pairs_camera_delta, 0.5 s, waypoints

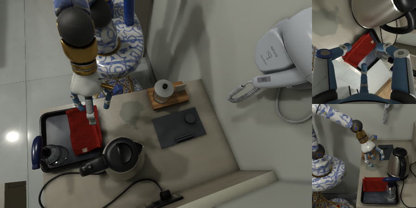R -197 22 517, -11 74 66, -72 40 -56, 68, tips 0 -42 147, 36 21 146, -36 21 147. Base. Camera 673, 14 -37 -92

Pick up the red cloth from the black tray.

position x=-66 y=+38 z=+13 rotation rx=-6.1 ry=+7.4 rz=+9.4 grip=+1 thumb thumb_x=+0 thumb_y=-1 thumb_z=+0 index index_x=+0 index_y=+0 index_z=+0 middle middle_x=+0 middle_y=+0 middle_z=+0 | base forward=+0 left=+0 turn_left=+0.0
